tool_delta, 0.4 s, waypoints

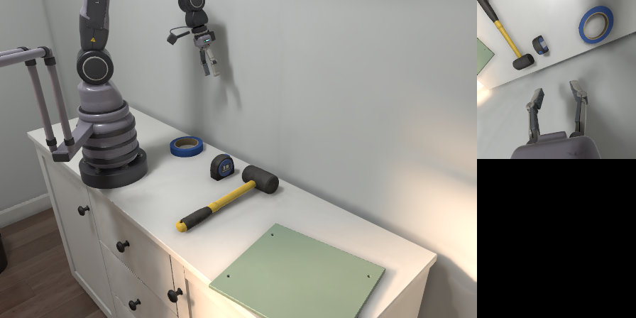R -91 350 1208, 22 97 -10, -52 20 83, 49. Camera 644, -1 47 88, 100 3 0

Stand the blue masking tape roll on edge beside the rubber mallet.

R495543584489482441500
